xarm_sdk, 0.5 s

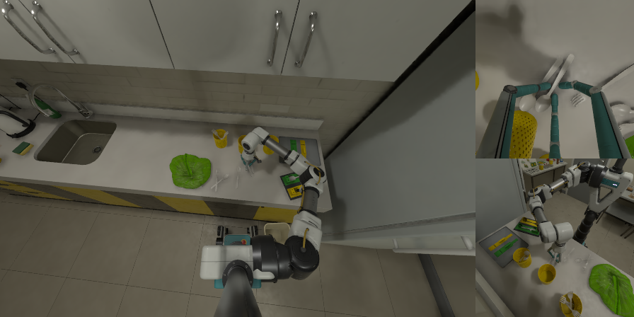R 554 -73 15, 1 0 -100, -30 96 0, 21, tips 0 -17 200, 14 8 200, -15 9 200. Base. Camera 65 -7 1004, 48 0 -88, 0 -100 0
arm.set_servo_cartesian([553.6, -72.6, 14.7, -180.0, 0.8, -162.8])
arm.set_gripper_position(100)
arm.move_thumb(0.0, -16.7, 199.6)
arm.move_index(14.2, 8.3, 199.7)
arm.move_middle(-14.7, 8.5, 199.6)
base.move(0.0, 0.0, 0.0)

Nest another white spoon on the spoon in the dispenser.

arm.set_servo_cartesian([554.4, -74.7, 14.3, -180.0, 0.8, -162.8])
arm.set_gripper_position(42)
arm.move_thumb(0.0, -10.5, 199.6)
arm.move_index(9.3, 5.3, 199.7)
arm.move_middle(-9.0, 5.0, 199.6)
base.move(0.1, 0.0, 0.0)
